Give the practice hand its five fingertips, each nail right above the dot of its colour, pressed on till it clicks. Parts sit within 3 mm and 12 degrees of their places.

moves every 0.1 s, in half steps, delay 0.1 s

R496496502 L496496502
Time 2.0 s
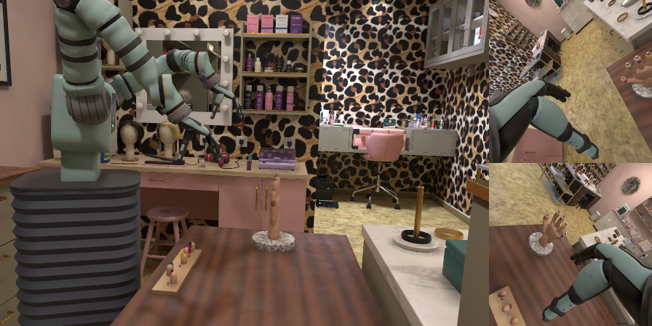C509 R470541508500600500597500525081t513490603i518589604m503590605e402445477 L484516592500600500403500475081t513510603i518411604m503411605e429463654

B499497497
B498488491
L497498497 B496476482
B494465473
B492455466
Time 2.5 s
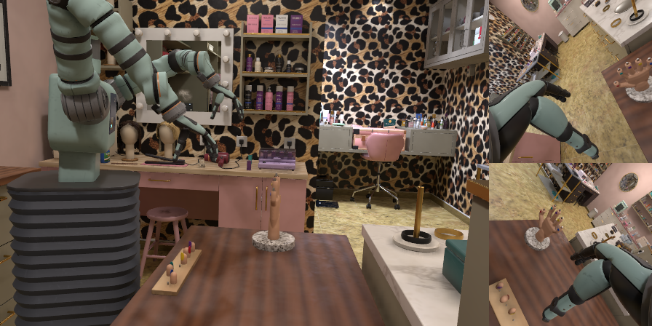C509 R467540499500600499598500521081t513490603i518589604m503590605e399445471 L485516582500600499402500479081t513510603i518411604m503411605e432463646

R499502485 B490448460
B488443455
B488439452
B488438452
B488440454
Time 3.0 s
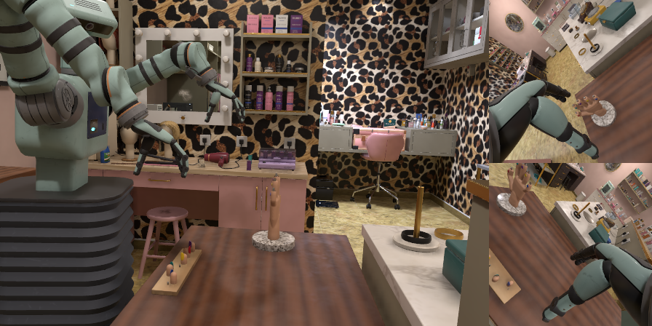C509 R453541450500600500600500504081t513490603i518589604m503590605e382445438 L485516528500600500400500496081t513510603i518411604m503411605e443463605

B488444456
B490450461
B492458468
B494468476
B497479484
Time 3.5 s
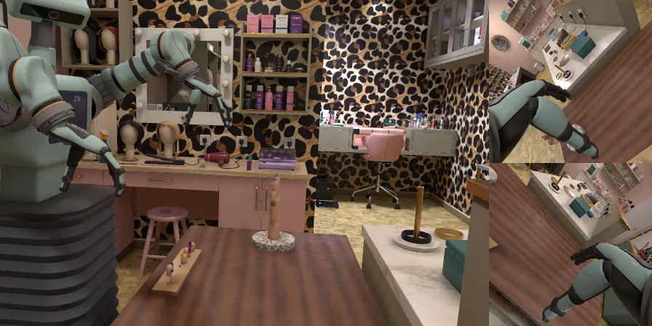C509 R434541410500600501599500490081t513490603i518589604m503590605e361445408 L476516483500600501401500510081t513510603i518411604m503411605e447463564

hold
hold
hold
hold
hold
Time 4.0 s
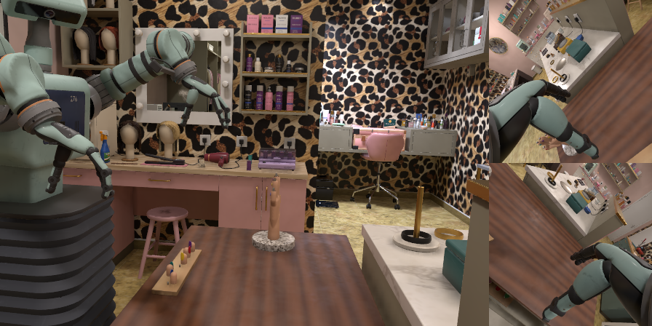C509 R432540407500600500599500488081t513490603i518589604m503590605e357445402 L476516480500600500401500512081t513510603i518411604m503411605e447463556

hold
hold
hold
hold
hold
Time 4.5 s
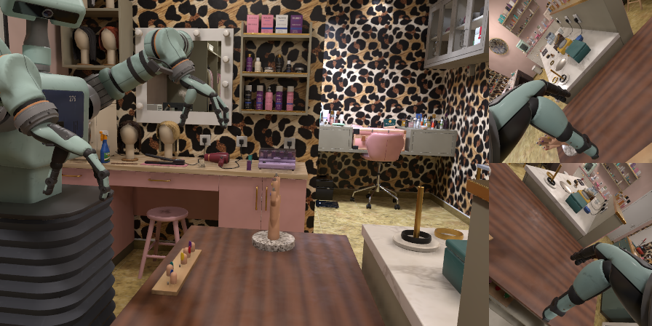C509 R431541406500600500599500488081t513490603i518589604m503590605e357445402 L476516478500600500401500512081t513510603i518411604m503411605e447463556

E501500
E516499
E544498
E578496
E606494
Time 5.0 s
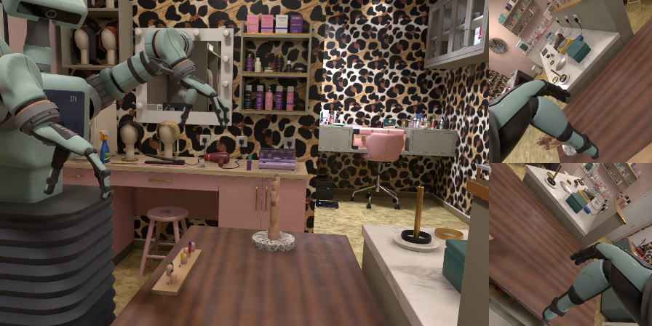C509 R431541406500600500599500488081t513490603i518589604m503590605e357445402 L475516478500600500401500512081t513510603i518411604m503411605e447463556

E620493
E615493
E593495
E559497
hold
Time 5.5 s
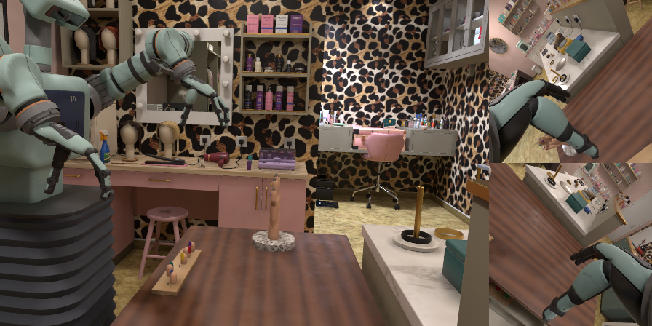C509 R431541406500600500599500488081t513490603i518589604m503590605e357445402 L476516478500600500401500512081t513510603i518411604m503411605e447463556

hold
hold
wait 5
Li501500500
Li502500500m501500500
Lm502500500
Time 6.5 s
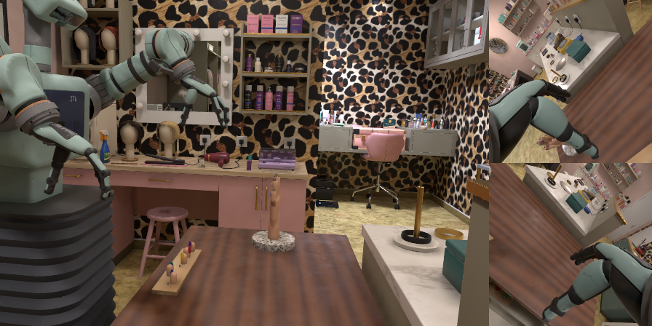C509 R431541406500600500599500488081t513490603i518589604m503590605e357445402 L476516478500600500401500512081t513510603i519411604m504411605e447463556

hold
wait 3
L492522512500518500500t500498501i500505501m500502500
L488548522500538498500t500493501i500510501m500508500
L489562530498552498500t500488501i500514501m500512500
L487570536498564500500t500488501i500512500m500512500
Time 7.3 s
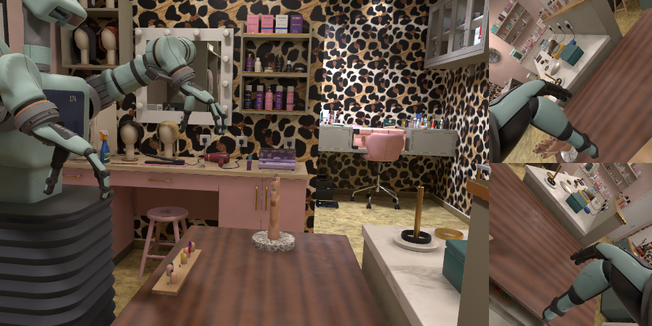C509 R431541406500600501599500488081t513490603i518589604m503590605e357445402 L474523481501600500405501531078t513507604i520419606m505415605e452472566

L487570534500572500500i500511500m500512500
L485568532498576498500t500494499i500511500m500512500
L485566530498578500500t500497498i500511500m500512500
L487564528498578500500t500493499i500505500m500511500
L489562526498578500500t500490500i500505500m500505500
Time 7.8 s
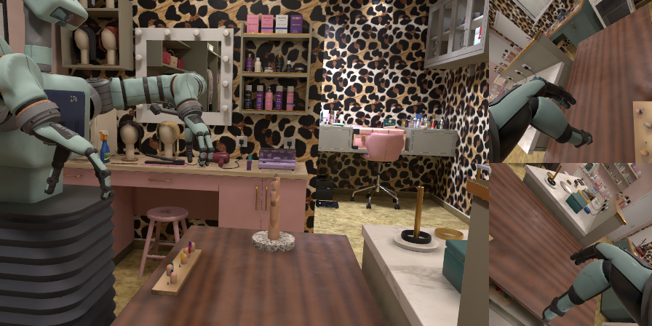C509 R432541406500600500599500488081t513490603i518589604m503590605e357445402 L471541489501600499442501582049t513495605i520435606m505432605e454492583

L489562526498578500500t500489500m500504500
L491560528496576500500t500492499i500507499m500504499
L491560526496576502500t500499500i500501500m500501500
L489560526498578500500t499500500m500501500
L486560524498578500500t500499500m500499500
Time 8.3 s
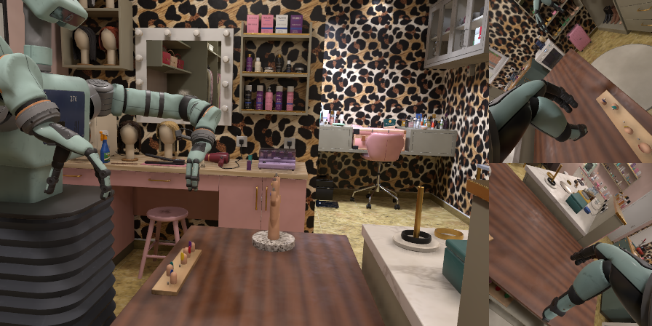C509 R431541406500600500599500488081t513490603i518589604m503590605e357445402 L468559496499600496512504599030t513483604i520442605m505440605e452511589

L486562524498578500500t500498500
L489564526500578500500
L489568526500578500500
L487572526500578500500
L487572526500572500500
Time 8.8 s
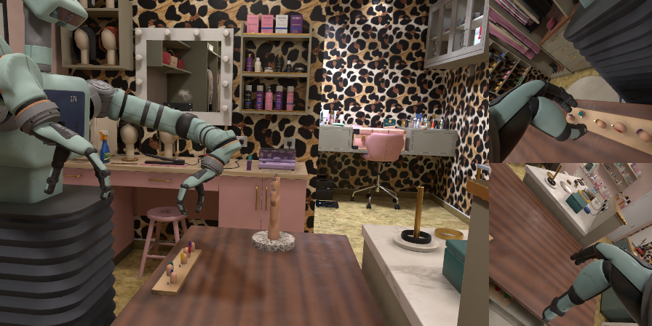C509 R431541406500600500599500488081t513490603i518589604m503590605e357445402 L465577503495600496577507564030t513482604i520440606m505439605e452526580

L490570524502562500500
L492560518502546498500
L494544510502528498500
L496522506502514498500
L498504504
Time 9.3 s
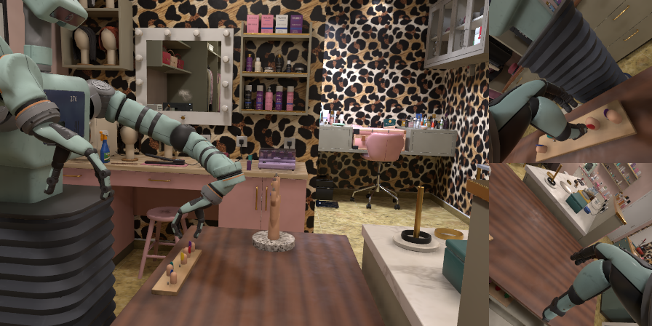C509 R431541406500600500599500488081t513490603i518589604m503590605e357445402 L463595508492600498598508519030t513482604i520440606m505439605e450534567

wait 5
L498496502
hold
L498496502
hold
hold
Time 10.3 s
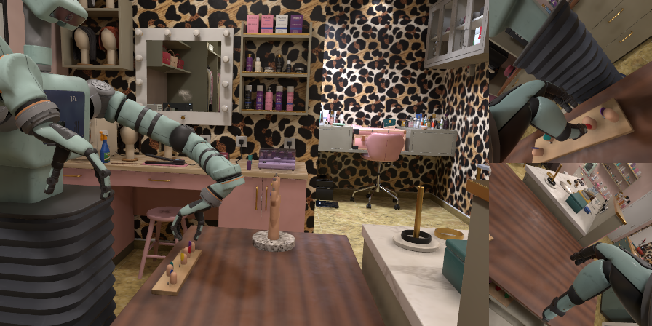C509 R431541406500600500599500488081t513490603i518589604m503590605e357445402 L463596508493600499598507517030t513482604i520440606m505439605e450534566

L498520500500504500500
L498540498500508500500
L496540498
L496530500
L496514502
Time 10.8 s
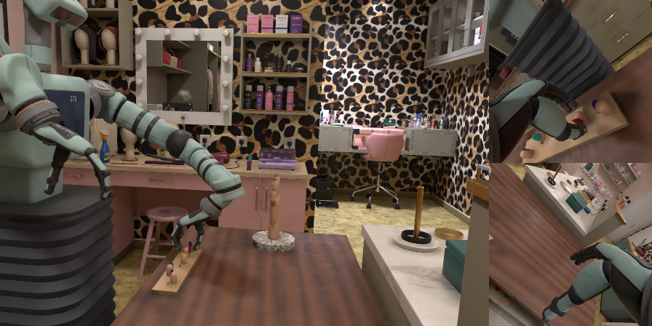C509 R431541406500600500599500488081t513490603i518589604m503590605e357445402 L463604507492600499599508513030t513482604i520440606m505439605e448538562

hold
hold
hold
L500500500t500498500i500504500m500502500
L500502500t500495500i500506500m500504500
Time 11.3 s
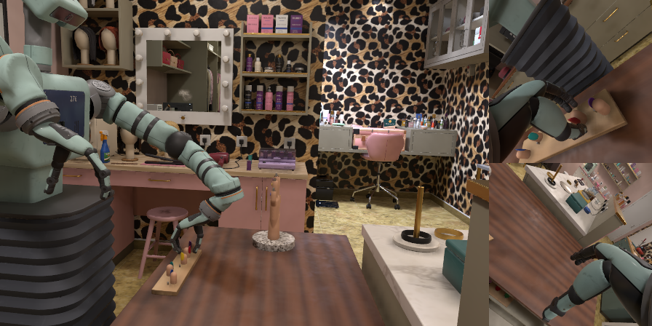C509 R431541406500600500599500488081t513490603i518589604m503590605e357445402 L462605507493600499599507513030t513482604i520440606m505439605e448539562

Li500506500m500504500
Lt500496500i500506499m500504500
Lt500496500i500506500m500504500
Lt500496500i500505500m500504500
Lt500501500i500503500m500504500
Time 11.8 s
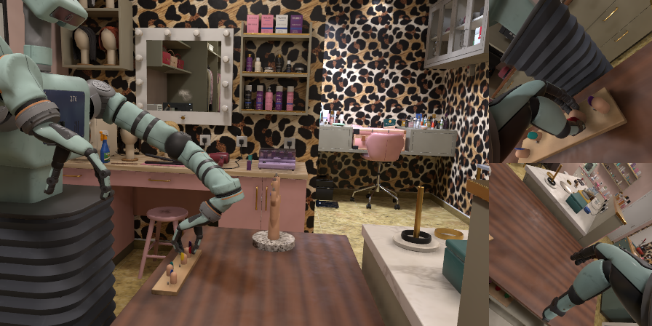C509 R431541406500600500599500488081t513490603i518589604m503590605e357445402 L463606507493600499599507513017t513477605i520448606m505445605e448539561

Li500499499m500504500
Lm500504500
Li500499500m500505500
L498492502t500495499i500502500m500500499
L498470502500496500500t500491498i499505499m500501499
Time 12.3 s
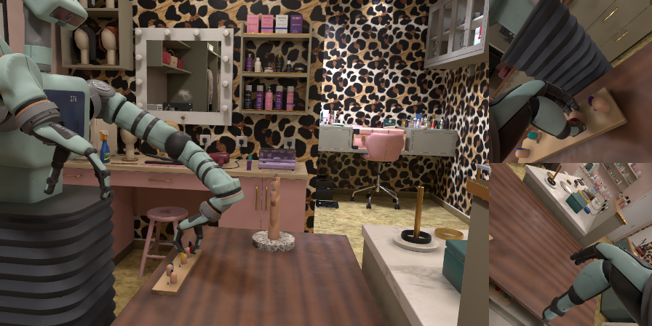C509 R431541406500600500599500488081t513490603i518589604m503590605e357445402 L463606507493600499599507513017t513479605i520448605m505450606e448539561

L502446504500490500500i499504499
L512432514500478500500m500503499
L525424526500462500500t501493498i500504499m500504498
L537420537500446500500t501491498e507456576
L547422547498436502500t501490498i499505499m500505498e502454582
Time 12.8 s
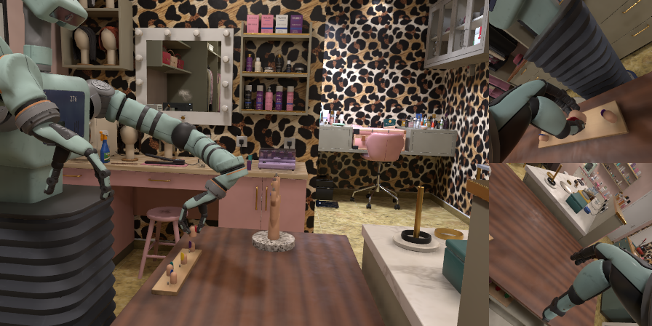C509 R431541406500600501599500488081t513490603i518589604m503590605e357445402 L468587512495600498591506542014t513476604i520450605m506449605e451529576

L551426549498432502500t501489497i499505498
L553432551500428500500t501488497i499506498m499506498
L551436549500426500500
L551440549498428500500
L549442547498428500500
